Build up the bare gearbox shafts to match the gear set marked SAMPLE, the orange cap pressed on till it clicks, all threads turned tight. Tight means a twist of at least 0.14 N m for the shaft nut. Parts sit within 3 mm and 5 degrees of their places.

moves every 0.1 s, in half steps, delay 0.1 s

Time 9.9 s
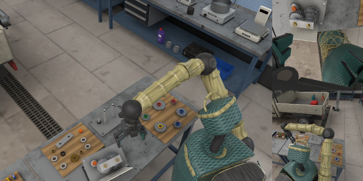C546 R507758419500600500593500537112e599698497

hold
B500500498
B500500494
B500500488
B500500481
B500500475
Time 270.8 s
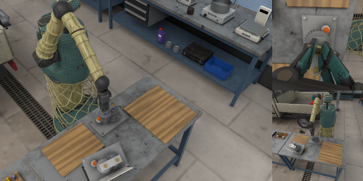C546 R464816518500600500451501587015e403684592

hold
R500500500500498500515
hold
hold
hold
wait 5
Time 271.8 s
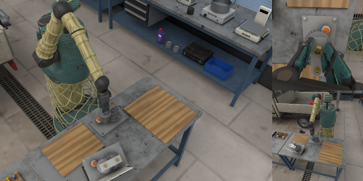C546 R464816518500600499450501587030e403684592

R501500502500476500500
R503500501501442502500
R502500499500414500500
R502500499500398500500
R500500500500390500500e432498419
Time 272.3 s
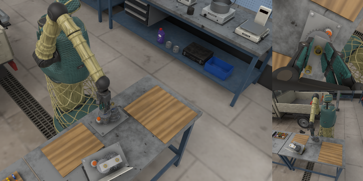C546 R464816518500600500416500554030e397683585

R501500502500388500500
R500500500500390500500
R500500500500390500500e435516417
R500500500499388498500
R500500500499388498500
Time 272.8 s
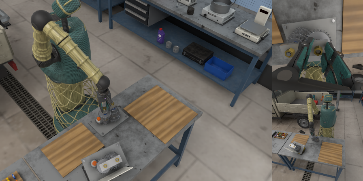C546 R465816518500600500411500455030e380685563

R500500500500388500500e443532419
R499500503498390501500
R500500500500390500500e450544423
R501500502500390500500
R500500500500390500500e457552428
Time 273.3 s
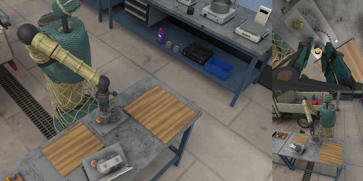C546 R464816518500600500495500400030e365694542

R500502500500388500500
R500502500500388500500
R500500500500390500500e469552444
R499500503500388500500
R499500503500388500500
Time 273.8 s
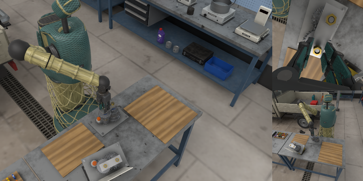C546 R464816518500600500584500446030e355708525

R501500502500388500500e479552454
R500500500499388498500
R500502500499390498500e483552461
R500502500500388500500
R500500500500396500500
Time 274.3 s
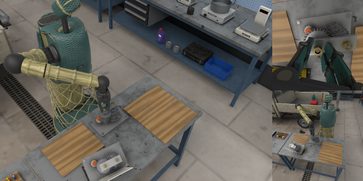C546 R464816518500600500593500536030e349722513

R501500502500408500500e493538474
R501500502500436500500
R500500500500472500500
R501500502500494500500
hold
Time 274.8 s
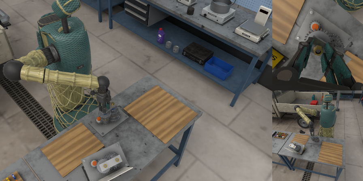C546 R464816518500600500549500587030e347730508

hold
hold
R500500500
R500500500
hold
hold
R500500500500500500470
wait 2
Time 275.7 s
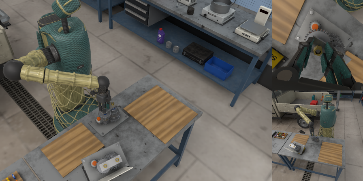C546 R464816518500600500549500587030e347730508

hold
R500500500500508500500
R500500500500538500500
R500500500500572500500e507474517
R500500500500594500500
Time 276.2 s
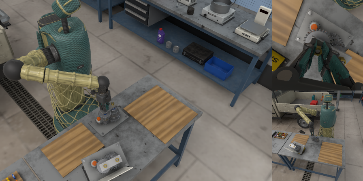C546 R464816518500600500554500584015e348728509

R500500500500606500500e511458528
R500500500501612502500
R500500500501612502500
R500500500500612500500e518452540
R500500500500612500500
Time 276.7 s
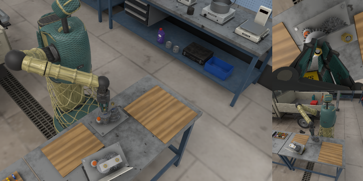C546 R464816518500600500600500497015e351717517

R500500500501612502500
R500500500501612502500e528448551
R502500499499612503500
R502500499501612502500e536450560
R502498499500612500500
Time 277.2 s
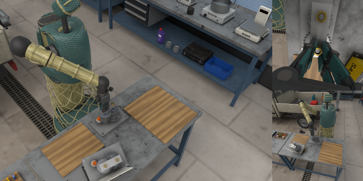C546 R464816518500600500547500412015e358703530

R502498499501612502500e542452568
R502498499501612502500
R502498499498612501500e552456576
R503498501498610501500
R502498499501610502500
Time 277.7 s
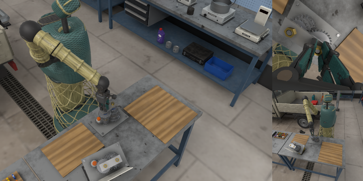C546 R464816518501600501456501410015e369691548

R502498499501612502500
R502498499500612500500e563478584
R503498501498612501500
R503498501499612503500e566490585
R503498501501610502500
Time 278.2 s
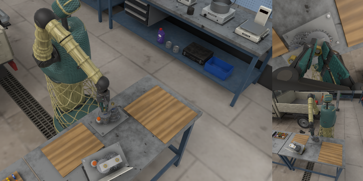C546 R464817518501600501400501493015e385684570

R502498499500608500500
R502498499498598501500
R503498501498580501500
R503498501498546501500
hold
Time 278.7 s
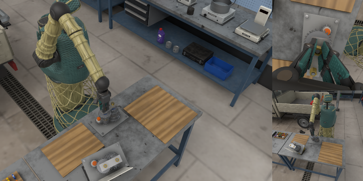C546 R464817518500600500444500583015e401684589

R502498499500502500500
hold
R500500500
hold
hold
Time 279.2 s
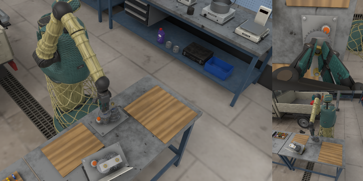C546 R464817518500600500450500587015e403685591

hold
R500500500500500500500
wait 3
R500500500500498500515
hold
hold
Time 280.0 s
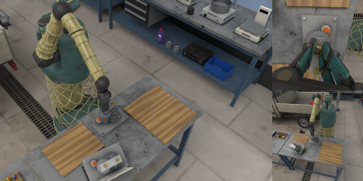C546 R464817518500600500451500587025e403685591

hold
R501500502500498500500
R501498502500472500500
R503498501500438500500
R502498499500414500500
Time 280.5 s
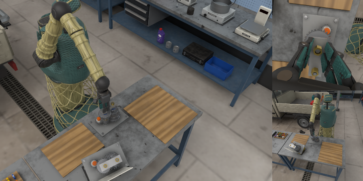C546 R464816518500600500438500578030e401684589

R499500498498398501500
R500500500498390501500e432500419
R501500502500390500500
R500500500500390500500
R500500500500390500500
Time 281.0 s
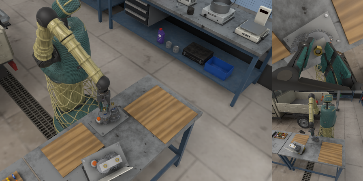C546 R464816518500600500400500503030e385684570

R501500502500388500500
R500500500500388500500e439530415
R500500500500388500500
R498500501500390500500
R499500503500390500500e451544424
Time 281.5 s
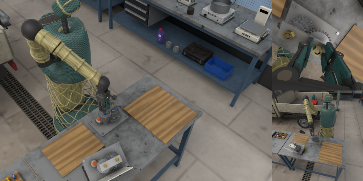C546 R464816518500600500457500410030e369691549

R501500502500388500500
R500502500500390500500
R500500500500390500500e461552435
R501500502500388500500
R500500500500390500500
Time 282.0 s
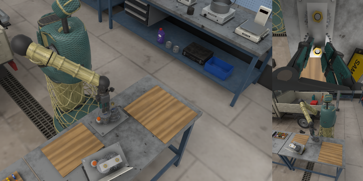C546 R464816518500600500548500412030e358703530

R500502500500390500500e472554447
R501500502500388500500
R500500500500388500500
R500500500500388500500e480552461
R501500502500388500500
